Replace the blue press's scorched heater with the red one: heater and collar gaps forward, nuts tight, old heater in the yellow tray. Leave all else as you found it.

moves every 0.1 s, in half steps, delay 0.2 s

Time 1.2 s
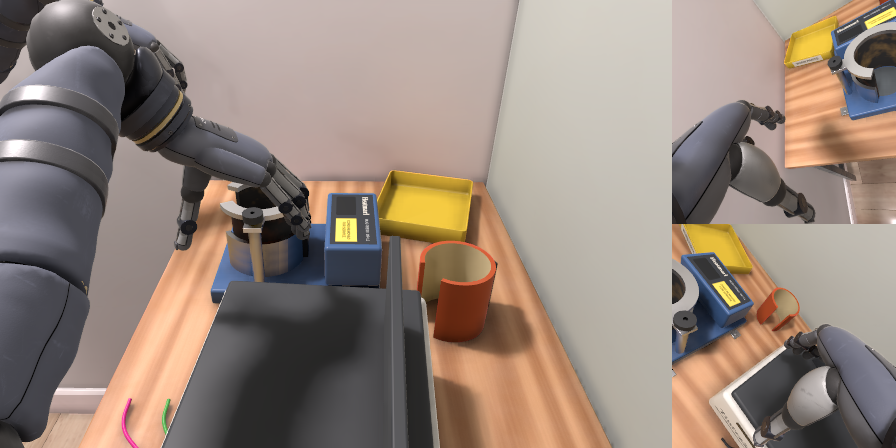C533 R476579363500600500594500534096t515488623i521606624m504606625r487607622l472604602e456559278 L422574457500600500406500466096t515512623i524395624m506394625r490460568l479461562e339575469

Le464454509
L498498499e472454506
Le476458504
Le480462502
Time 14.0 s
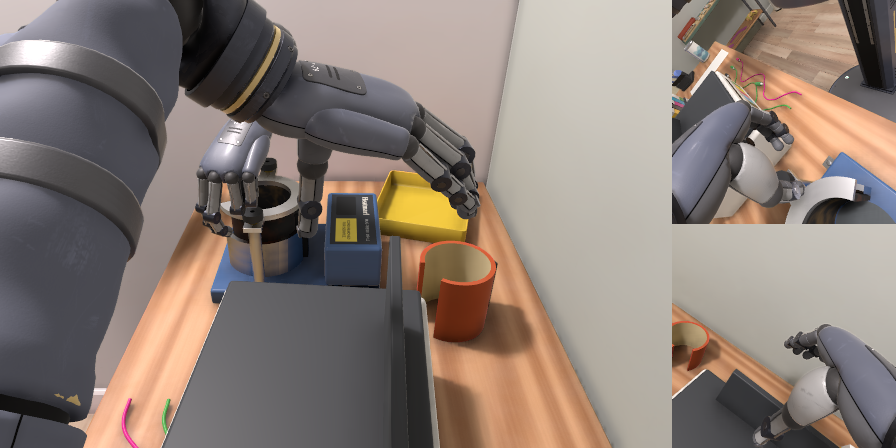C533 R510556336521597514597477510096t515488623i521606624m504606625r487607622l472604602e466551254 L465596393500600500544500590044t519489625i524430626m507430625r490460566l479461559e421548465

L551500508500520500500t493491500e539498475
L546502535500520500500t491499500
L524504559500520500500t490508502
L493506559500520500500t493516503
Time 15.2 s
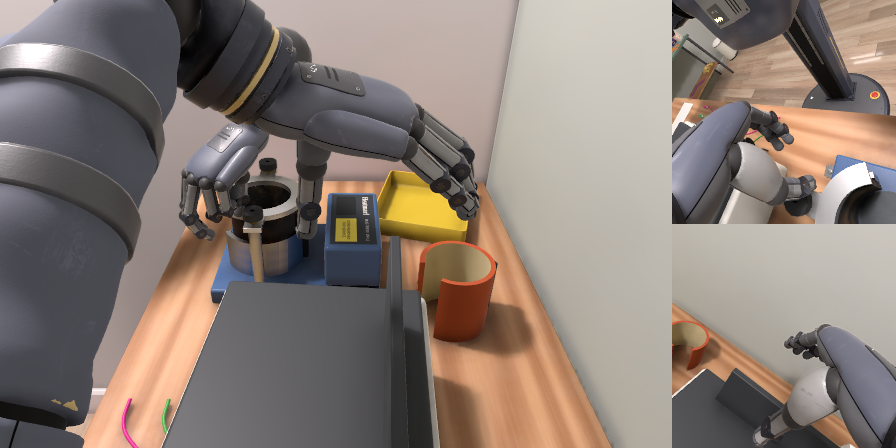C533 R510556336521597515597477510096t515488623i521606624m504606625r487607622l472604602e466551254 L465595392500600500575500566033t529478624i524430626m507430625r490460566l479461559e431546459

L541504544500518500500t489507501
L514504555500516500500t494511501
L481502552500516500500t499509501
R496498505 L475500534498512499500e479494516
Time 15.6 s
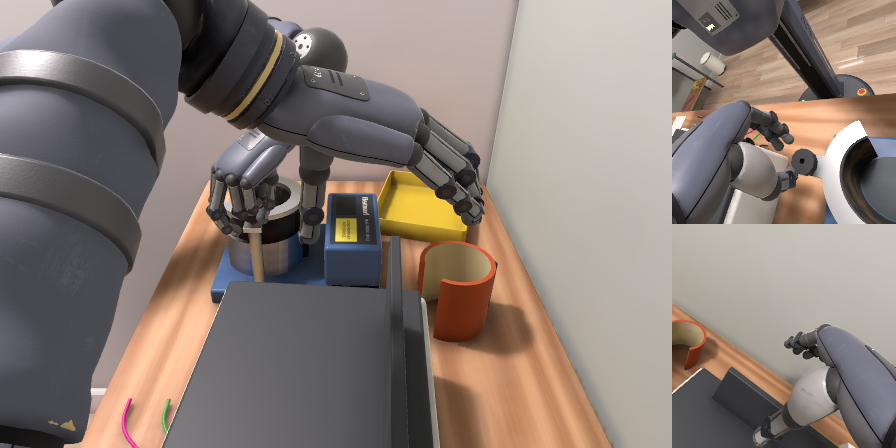C533 R511556335521597515597478510096t515488623i521606624m504606625r487607622l472604602e466551253 L473595398500600500583500555031t512475624i524430626m507430625r490460566l479461559e434547456

R497498500 L496498515500506500500t502502501e493494505
R501500496 L518498497t503498500
L523502485t503497500
L514502483t502493500i500506500m500505500
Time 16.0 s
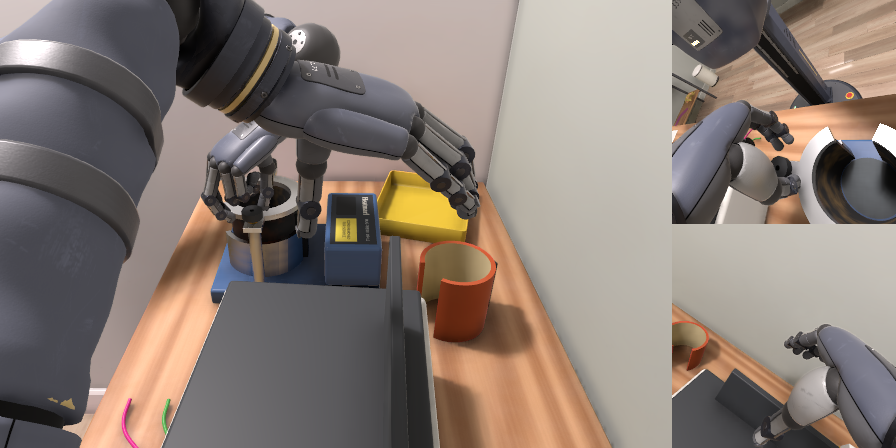C533 R510556335521597515597477510096t515488623i521606624m504606625r487607622l472604602e466551254 L470595402500600499586500551036t512480624i524430626m507430625r490460566l479461559e431546459

hold
Lt501495500i500506500m500505500
Lt501495500i500506500m500505500
Lt501500500i500506500m500506500
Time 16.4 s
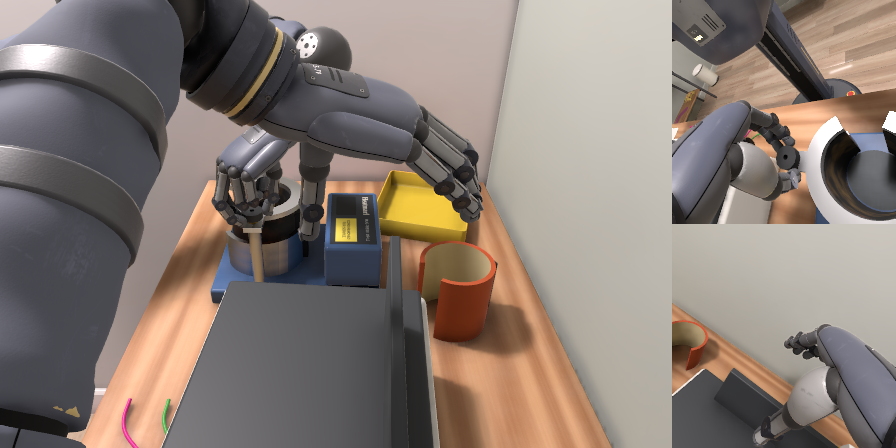C533 R510556335521597515597478510096t515488623i521606624m504606625r487607622l472604602e466551253 L473595400500600500586500551025t514474625i524435626m507434625r490460566l479461559e435547456

Lt501497499i499502499m500502499
Lt501491498i499503498m500503498r500499499l500500499
L500500500501490498500t501481494i498507497m499506496r500500497l500500497
L500500500500476500500t502472491i498513496m499512495
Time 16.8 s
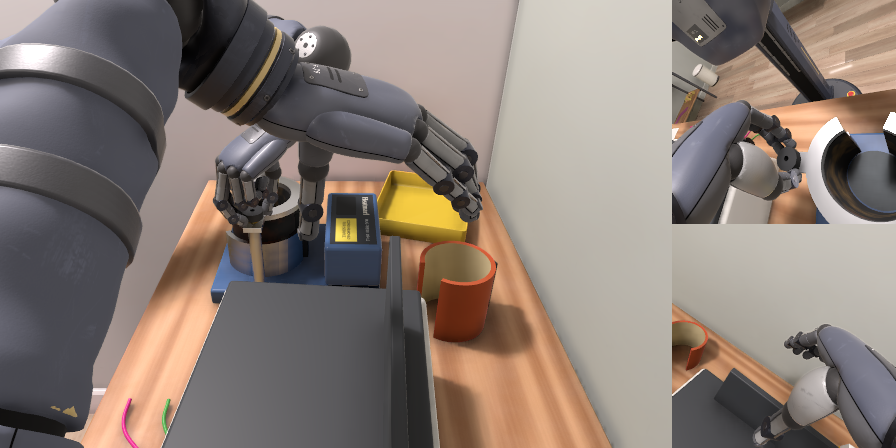C533 R510556335521597515597477510096t515488623i521606624m504606625r487607622l472604602e466551253 L473595400500600500586500551023t515474625i524437625m507436625r490460566l479461559e435546456

L500498500500450500500t503471489i498514495m499513494r500500497
L500498500500416500500t502473490r500500497l501499498e438502544
L498498499498394499500t502474491l501499498
L500498500498388499500t502476492i498513496m500512495r500500497l501499498
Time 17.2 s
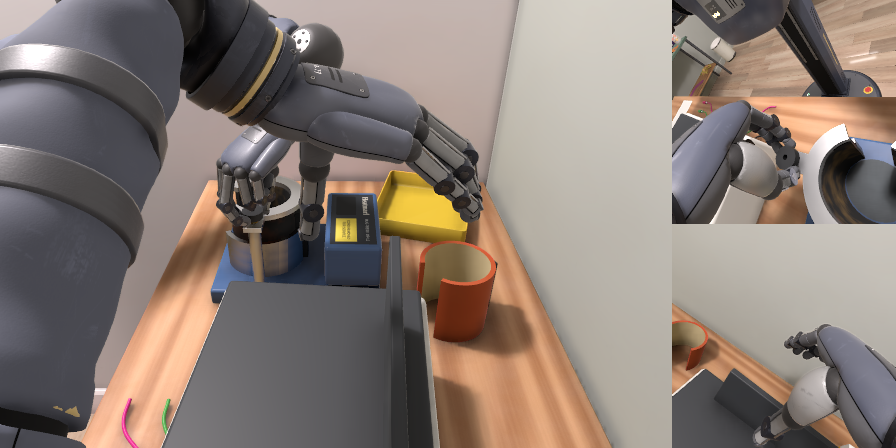C533 R510556335521597515597478510096t515488623i521606624m504606625r487607622l472604602e466551253 L473595400500600501569500572020t515471624i524438625m506436625r490460562l479460556e431547459

L500500500500388500500t502478493i498511497m500511496r500500497l500500498e409506544
R500500500 L500500500500386500500t502479493i498510497m500510496l500500498
L500498500498392499500t501481494i498510497r500499497l500500498
L499498502498402499500t501483495i498509497m499509497l500499498
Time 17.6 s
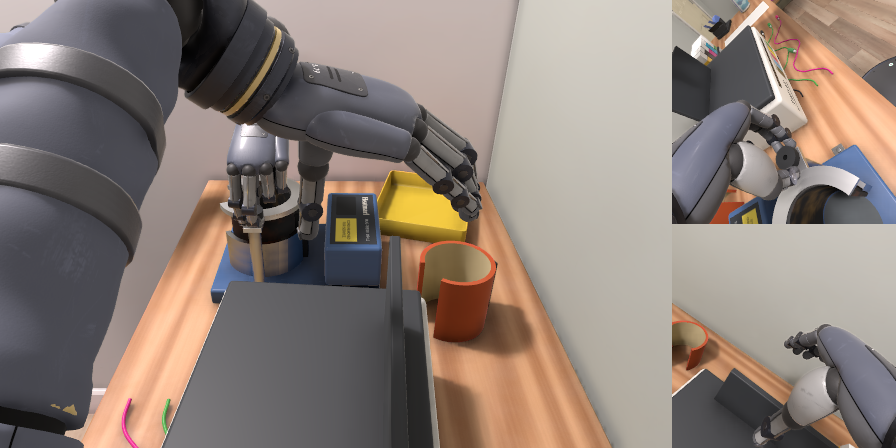C533 R510556335521597515597478510096t515488623i521606624m504606625r487607622l472604602e466551253 L473595400500600501495499600020t515471624i524438626m507436625r490460559l479460554e414548469

L500500500498410499500t501485496i498508497m499508497
L500500500500412500500t501486496r499499499
L500500500500414500500i499508498e496492499
L500500500500412500500t501485496r500498499
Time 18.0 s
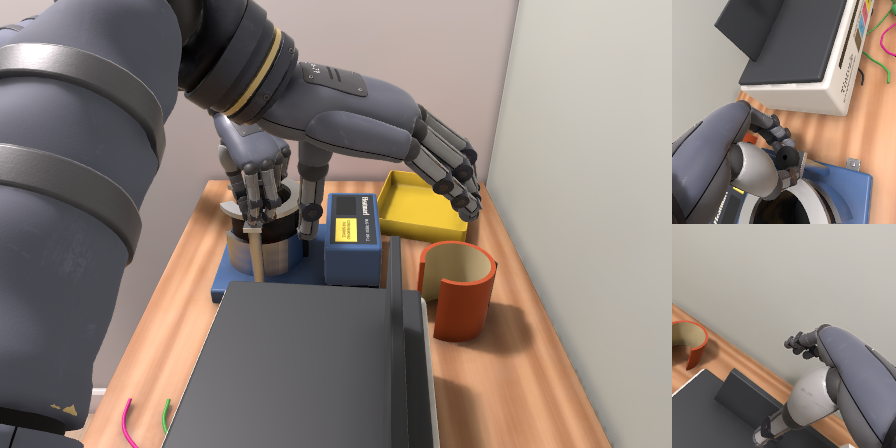C533 R510556335521597515597478510096t515488623i521606624m504606625r487607622l472604602e466551253 L473595400501600500431500572021t515472624i524437625m506436625r490459557l478459551e400550473

L499498502500410500500t501483495i499510497m500510496
L499498502500408500500
L500498500499402502500t501484496
L500498500499396502500t501485496i498509497m499509496
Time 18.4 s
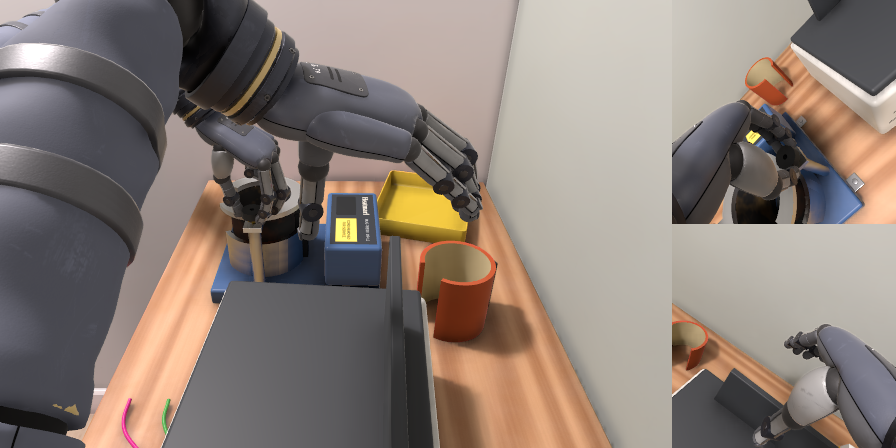C533 R510556335521597515597478510096t515488623i521606624m504606625r487607622l472604602e466551253 L473595400500600500400500508020t515471624i525437626m507435625r490457556l478459551e406547472

L500496500500412500500e589460451
L500494500503440500500
L499496502502468501500
L499498502500488500500
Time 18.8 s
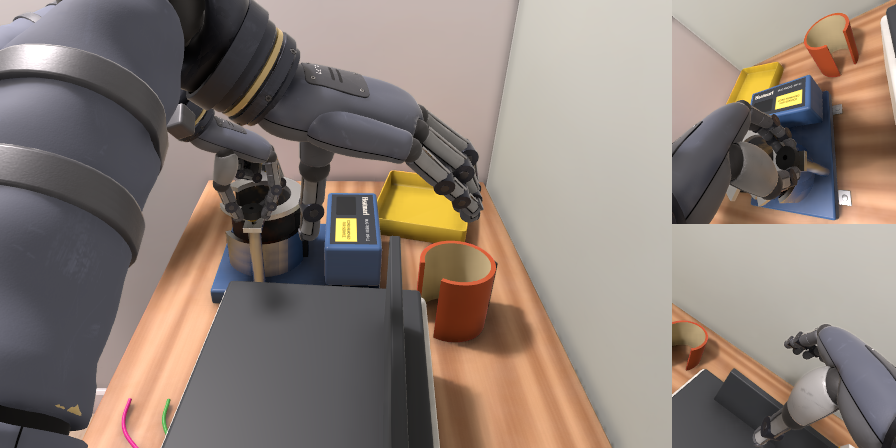C533 R510556335521597515597478510096t515488623i521606624m504606625r487607622l472604602e466551253 L473595400501600500412500453020t515472624i524438625m506436625r490457556l478459551e420541465

Lt501483495
hold
Lt501482495i498509497m500509497
L497494500502508501500t501481494i498510497m500510496
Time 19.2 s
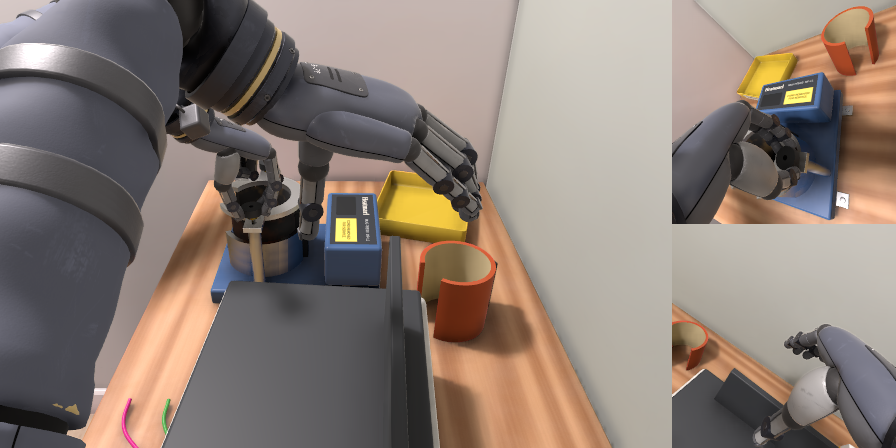C533 R510556335521597515597478510096t515488623i521606624m504606625r487607622l472604602e466551253 L473594400501600500417501445020t515472624i524438625m506436625r490457556l478459551e424539462

L499486502500516500500t501480494
L502480501500522500500
L507480501500526500500
L524482502500540500500
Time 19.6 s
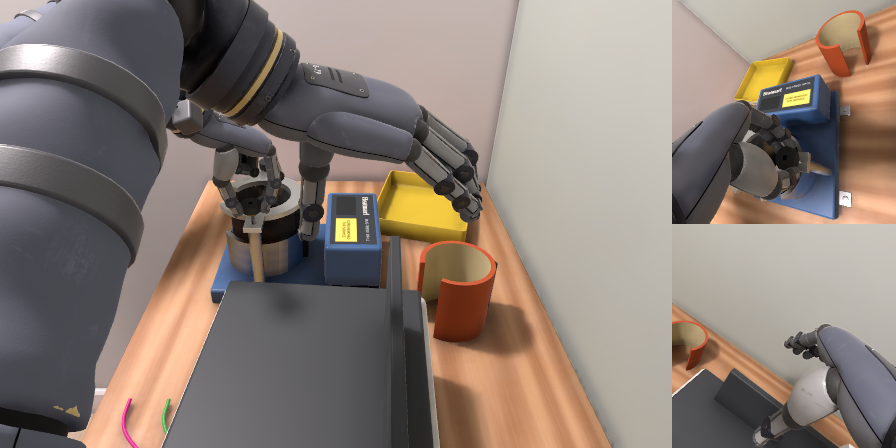C533 R510556335521597515597478510096t515488623i521606624m504606625r487607622l472604602e466551253 L473592400500600500412501453020t514472624i524438625m506436625r490457556l478459551e421539464

L543486507500556500500e457514524
L558490511499570502500e458518523
L569494513500582500500e466518519
L575502513498586499500
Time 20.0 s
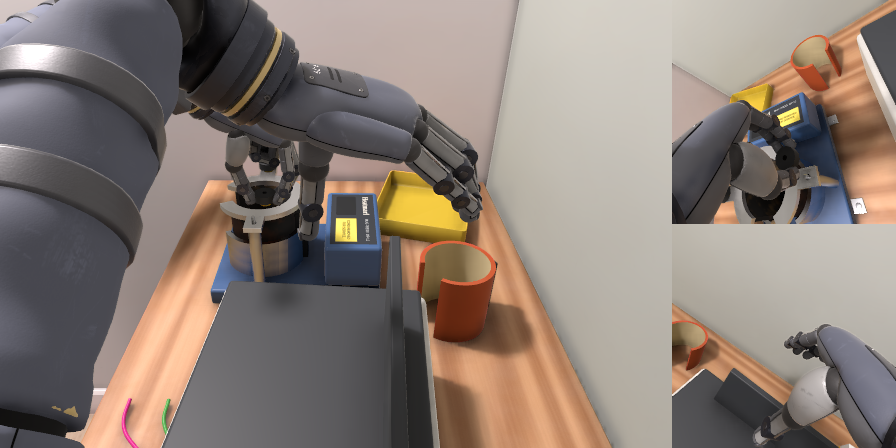C533 R510556335521597515597477510096t515488623i521606624m504606625r487607622l472604602e466551253 L481589401499600500401499490020t514472624i524438625m506436625r490457556l478459551e414542468

L571508512498582499500
L561518511498576499500
L551528508498570499500
L539542506500568497500
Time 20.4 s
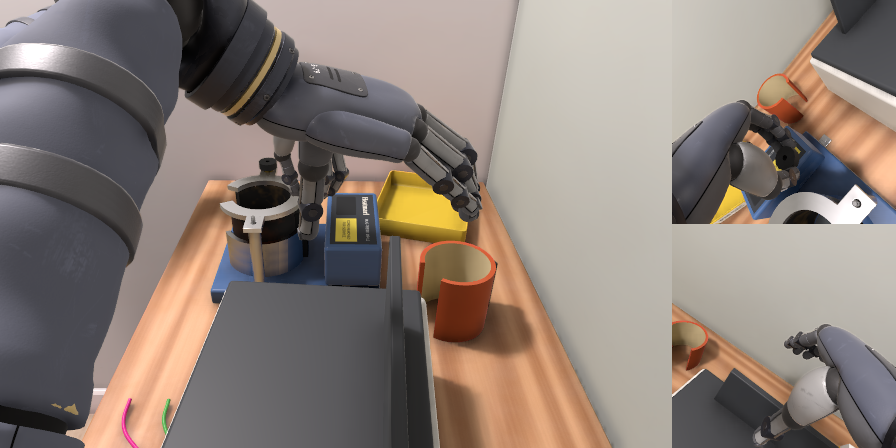C533 R510556335521597515597477510096t515488623i521606624m504606625r487607622l472604602e466551253 L494590404499600500409499541020t514472624i524438625m506436625r490457556l478459551e413544469

L527552504500570497500
L516552503500562497500t503480494
L507542501498546499500t503481494
L500534500500528500500t501491498i499505499m500505499e514512493
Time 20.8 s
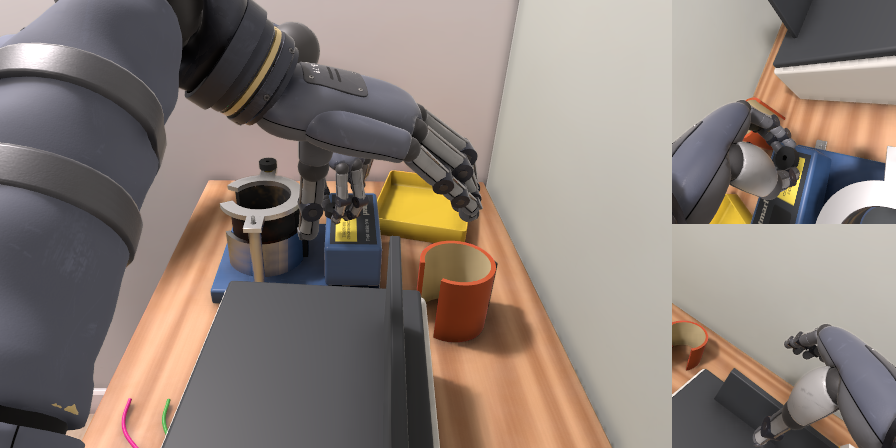C533 R510556335521597515597477510096t515488623i521606624m504606625r487607622l472604602e466551253 L502600405500600500444500583020t514472624i524438625m506436625r490457556l478459551e422551465

L498528499t499500500i500499500m500499500e509504495
L500518500t500502500i500498500m500498500
L499508502t500503500i500497500m500497500
Lt500503500i500497500m500497500
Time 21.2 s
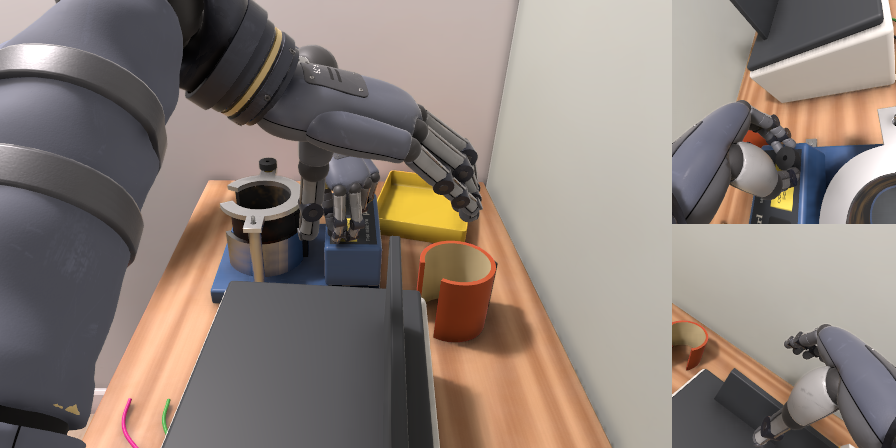C533 R510556335521597515597478510096t515488623i521606624m504606625r487607622l472604602e466551253 L502606405500600500455500589024t514474625i524436626m506434626r490457556l478459551e424553464

Lt500507500i500491500m500493500r500501502l500501501
Lt501505500r500501504l501503503
Lr500503505l500502505
Lr500501506
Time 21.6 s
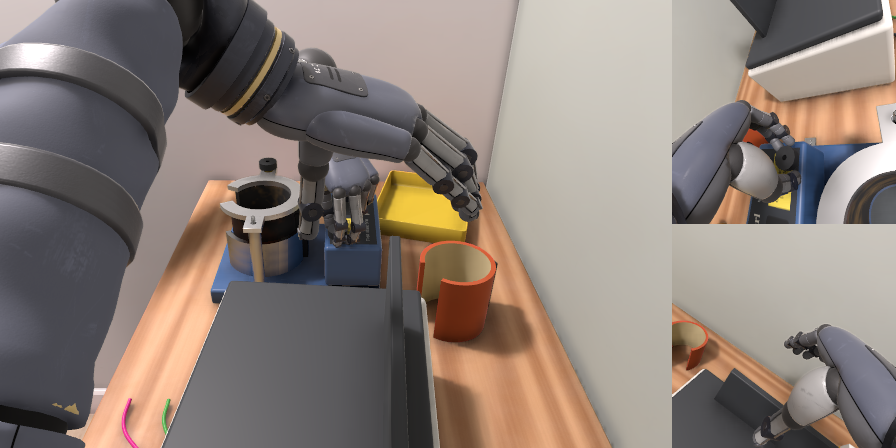C533 R510556335521597515597478510096t515488623i521606624m504606625r487607622l472604602e466551253 L502607405500600500455500589036t514479624i524429626m506428626r490458558l478460552e424553464

Lt501499500i500501500m500501500l500500502
L500498500r500500504l501500502
hold
L501496498l500500502
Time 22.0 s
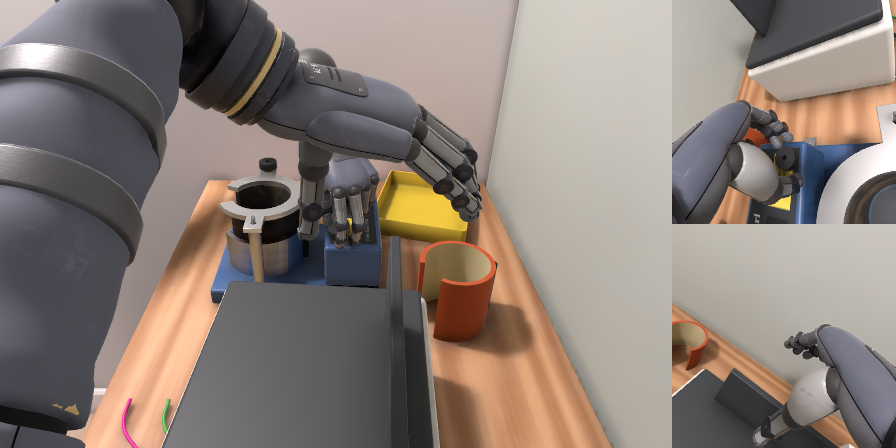C533 R510556335521597515597478510096t515488623i521606624m504606625r487607622l472604602e466551253 L502607405500600500455500589038t515480624i524427626m506427625r491459563l478461556e424553464

L500490500500502500500r499500501l500500502
L500480500500504500500
L497460503500508500500r500500501
L494436508500512500500
